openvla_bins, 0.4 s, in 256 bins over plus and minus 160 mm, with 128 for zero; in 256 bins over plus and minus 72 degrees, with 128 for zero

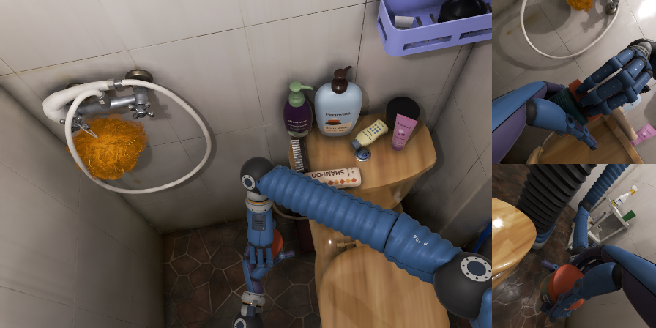R 62 207 1174, 14 43 89, -12 90 -42, 86, tips 14 -12 140, 23 88 143, 6 90 142, -10 85 137. L 91 219 1206, 72 -70 -4, 62 66 -42, 72, tips 15 2 144, 22 -88 142, 6 -82 142, -11 -85 138. Camera 1859, -14 -43 -89

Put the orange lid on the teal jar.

128 129 128 131 136 143 155 129 128 128 128 128 128 129 128 128 128 129 128 128 128 128 128 128 128 126 128 128 128 128 128 128 128 128 128 128 128 128
